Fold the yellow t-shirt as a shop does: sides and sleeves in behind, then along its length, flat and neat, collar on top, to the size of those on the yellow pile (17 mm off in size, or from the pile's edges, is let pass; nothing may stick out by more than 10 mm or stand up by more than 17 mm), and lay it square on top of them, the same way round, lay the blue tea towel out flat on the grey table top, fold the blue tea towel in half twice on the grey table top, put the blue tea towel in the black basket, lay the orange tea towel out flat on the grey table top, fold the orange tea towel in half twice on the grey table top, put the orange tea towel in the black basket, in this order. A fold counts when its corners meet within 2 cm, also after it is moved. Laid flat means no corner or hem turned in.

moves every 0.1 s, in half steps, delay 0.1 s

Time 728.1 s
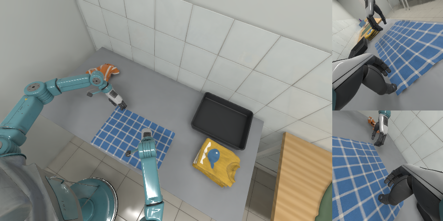C562 R484703310500600498493502600036t515521624i521572626m504572625e496664217 L437714368498600501410498544036t515479624i521427625m504428625e351667356

R429500489500470500500
R425498491500468500500 L500500500
R424500493500468500500
R426502495500468502500
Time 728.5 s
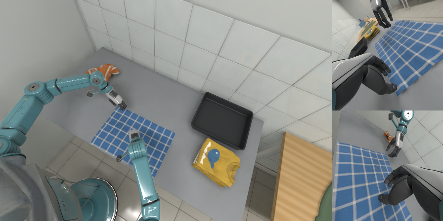C562 R469703308501600498471502596036t515521624i521572626m504572625e496665218 L437714368498600501410498544036t515479624i521427625m504428625e351667356

R426502497498468502500
R425500499498468500500
R425500501500468500500 L500500498
R425502503500468500500
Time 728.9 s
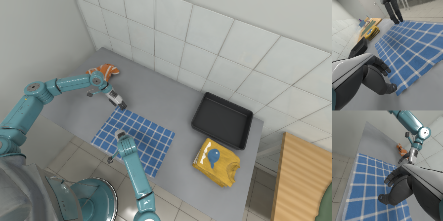C562 R453703308501600498449502586036t515521624i521572626m504572625e493666223 L437714368498600501410498544036t515479624i521427625m504428625e351667356

R424504507500468500500e476500539
R420506510500470500500e473500543
R417508512500472502500e467504546 L498502500
R417512512500472502500
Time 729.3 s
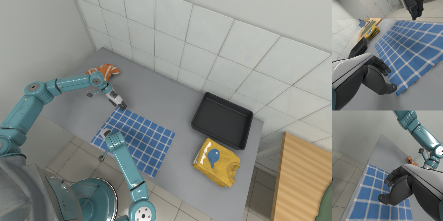C562 R436704309502600498431502572036t515521624i521572626m504572625e488666231 L437714368498600501410497544036t515479624i521427625m504428625e351667356

R421514515500470500500
R425518515500470500500 L500504500
R437522517500472500500e460496541 L500506500
R447526514502476500500e467482533
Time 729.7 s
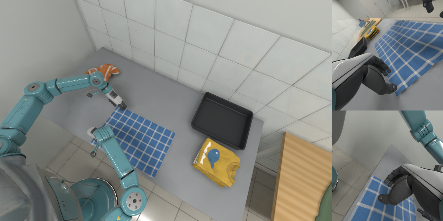C562 R419708312502600498417502555036t515521624i521572626m504572625e479669242 L437715368498600501410497544036t515479624i521427625m504428625e351667356

R462534513502482500500e474486524 L500506500
R475540508500488500500e479504517 L500508500
R487532506500494500500e486514510 L500508500
R493520503500496500500e493512503 L500504500
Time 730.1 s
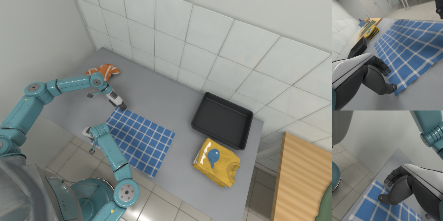C562 R412714315502600499411503545036t515521624i521572626m504572625e473667247 L436716368498600501410498544036t515479624i521427625m504428625e351668356

Re496506501
hold
hold
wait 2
R500514500 L500514500498498500500
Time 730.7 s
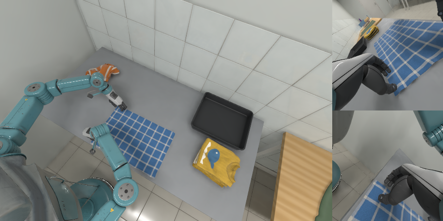C562 R411717315502600499410503544036t515521624i521572626m504572625e472668248 L436717368498600501410498544036t515479624i521427625m504428625e351668356

R500528498 L502526498
R500534498 L502532498500500498500
R500530498 L502530500500500498500
R500518498500502500500 L500520500
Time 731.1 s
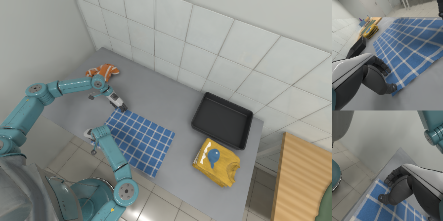C562 R411721315502600499410503544036t515521624i521572626m504572625e472671247 L437721367498600501410498544036t515479624i521427625m504428625e351670356

hold
hold
hold
R500502500 L500502500
R500504500 L500504500
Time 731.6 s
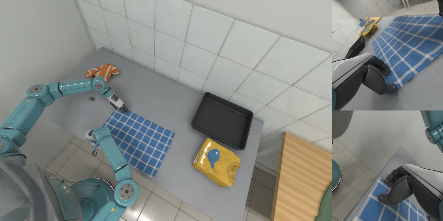C562 R411724315502600499411502545036t515521624i521572626m504572625e472672247 L437724367499600500410499544036t515479624i521427625m504428625e351671355

R500506500 L500506500
L500508500
L500512500
R500508500i500501500
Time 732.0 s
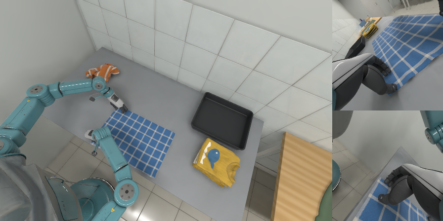C562 R411724315502600499411502545036t515521624i521572625m504572625e472673247 L437724367499600500410499544036t515479624i521428625m504428625e351672355

hold
Lm500498501
Lt501499500
Rm500501500
Ri500502500 Li500499501
Rt500505500i500496500m500496500 L498510500t500495500i500504500m500504500
R502506498
R504506499t500505500 Lt500495500i500505500m500505500
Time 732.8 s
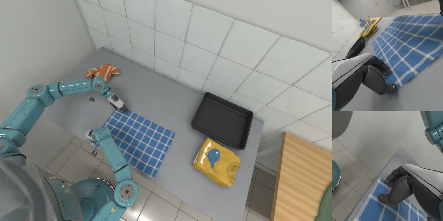C562 R411724315502600499411502545034t515522624i521571625m504571625e472673247 L437724367500600500410500544034t515478624i521429625m504429625e351672355

R504508501t500505500i500496500m500496500 Lt500496500i500504500m500504500
Rt500504500m500496500 Lt500496500i500504500m500504500
Rt500504500i500497500m500496500 Lt500496500i500504500m500504500
Rt500504500i500497501m500496501 Lt500496500i500504500m500504500
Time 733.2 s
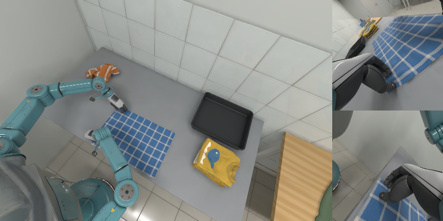C562 R411724315501600499411502545023t515528624i521566625m504566625e472673247 L437724367500600500410499544024t515473624i521434625m504435625e351672355

Rt500505500m500496501 Lt500496500i500504500m500504500
Rt500505500i500496500m500495500 Lt500496500i500504500m500504500
Rt500505500i500494500m500494500 Lt500496500i500504500m500504500
Rt500505500i500494500m500494500 Lt500495500i500504500m500504500
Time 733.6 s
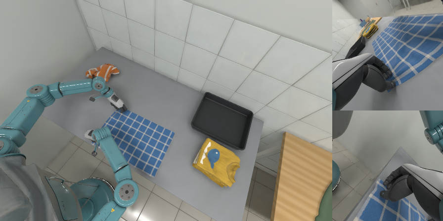C562 R411724315501600499411502545015t515532625i521564626m504561626e472673247 L437724367499600500410499544015t515469624i521439625m504439625e351672355

Rt500505500i500495500m500495500 Lt500495500i500504500m500504500
Rt500506500i500494500m500494500 Lt500495500i500504500m500504500
R502508498t500506500i500494500m500494500 Lt500495500i500504500m500504500
Rt500507500i500494500m500494500 Lt500495500i500504500m500504500
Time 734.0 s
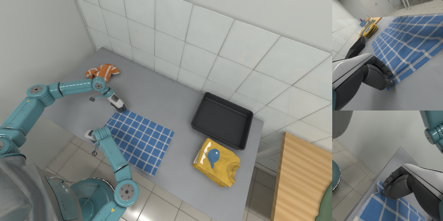C562 R411724315502600499411502545004t515537625i521557626m504555626e472673247 L437724367499600500410499544006t515464624i521443625m504444625e351672355

Rt501508499i500494499m500494499 Lt500495500i500504500m500505500
Rt501508499i500494499 Lt500494500i500505500m500505500
R502508500t501505498i500498499m500498499 Lt500498500i500505500m500505500
Rt501508497i500495498m500498499 Lt500498499i500506499m500501500
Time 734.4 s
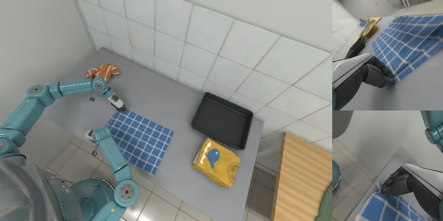C562 R411724315502600499411502545000t514541625i521551626m504549626e472673247 L437724367499600501410499544001t515462625i521446626m504447626e351672355

Rt502512496i499492497m500496498 Lt500492498i500504499m500503499
Rt502513496 L498512502t501487496i499506497m500504498
Lt501483495i499508497m500505498
hold
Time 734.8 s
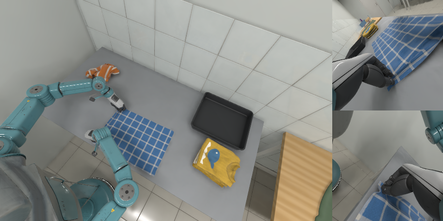C562 R411724314502600499411502545000t513542625i521549625m504547625e472673247 L437724367499600501410499544000t515463626i522448626m504448626e351672355

R502508500 L500510502
hold
L500510500
R504508501
R504508499 L502512500
hold
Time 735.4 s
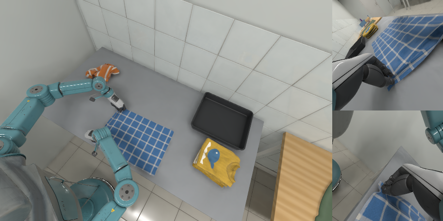C562 R412724314502600499411502545000t513542625i521549625m504547625e472673247 L437724367499600501410499544000t515462626i522448626m504449626e351672355

R504508499 L502510500
hold
R504508499
R504508499 L500510500
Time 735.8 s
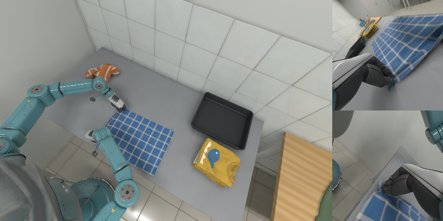C562 R412724314502600499411502545000t513543625i521549625m503547625e472673247 L438724367499600501410499544000t515462626i522448626m504449626e352672355

R504508499 L502510498
R504508499
hold
R504510499 L502510500
